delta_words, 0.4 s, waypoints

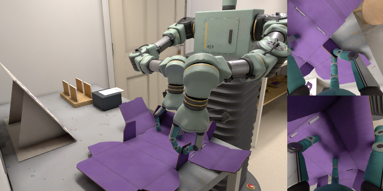R 102 401 738, -6 100 -7, 98 4 -21, 122, tips 0 -54 147, 90 51 135, -43 25 146. L 109 352 526, -10 98 15, 52 18 -84, 70, tips 0 3 145, 98 -57 126, -10 -9 148. Base. Camera 416, -1 33 94, 100 3 0

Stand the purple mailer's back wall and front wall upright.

R left 1 down 11 tipaway 2 cw 1 tipright 2 close 15t500502501i490496507m500503501 L right 15 up 8 away 17 tipaway 3 tipright 3 close 15t500492496i500501500m507508496 B500500500
